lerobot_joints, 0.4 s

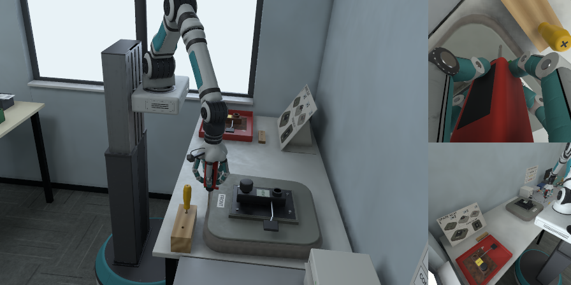R joints 59 35 103 0 42 -144, 335 -462 253, 0 -1 -100, 8 100 -1, 38, tips 0 -29 146, 26 -8 146, 14 22 145, -14 22 145, -25 -7 145. Torso joints 826. Base. Camera 393 -1548 948, -4 89 -45, 100 8 5
{"j1.pos": 59.3, "j2.pos": 35.2, "j3.pos": 102.7, "j4.pos": -0.2, "j5.pos": 41.7, "j6.pos": -144.5, "grip.pos": 24, "thumb_x.pos": 0.0, "thumb_y.pos": -29.4, "thumb_z.pos": 145.5, "index_x.pos": 26.1, "index_y.pos": -7.5, "index_z.pos": 145.8, "middle_x.pos": 14.3, "middle_y.pos": 21.9, "middle_z.pos": 145.2, "ring_x.pos": -14.5, "ring_y.pos": 21.6, "ring_z.pos": 145.3, "little_x.pos": -24.9, "little_y.pos": -7.4, "little_z.pos": 145.3, "t1.pos": 826.4, "forward.pos": 0.0, "left.pos": 0.0, "turn_left.pos": 0.0}

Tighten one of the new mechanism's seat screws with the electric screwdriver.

{"j1.pos": 48.8, "j2.pos": 37.0, "j3.pos": 100.2, "j4.pos": 0.0, "j5.pos": 42.5, "j6.pos": -134.3, "grip.pos": 15, "thumb_x.pos": 0.0, "thumb_y.pos": 0.3, "thumb_z.pos": 127.3, "index_x.pos": -14.9, "index_y.pos": 3.5, "index_z.pos": 114.8, "middle_x.pos": -4.7, "middle_y.pos": -11.1, "middle_z.pos": 118.2, "ring_x.pos": 5.5, "ring_y.pos": -12.4, "ring_z.pos": 117.3, "little_x.pos": 13.0, "little_y.pos": 2.9, "little_z.pos": 116.3, "t1.pos": 826.5, "forward.pos": -0.1, "left.pos": -0.2, "turn_left.pos": 0.0}
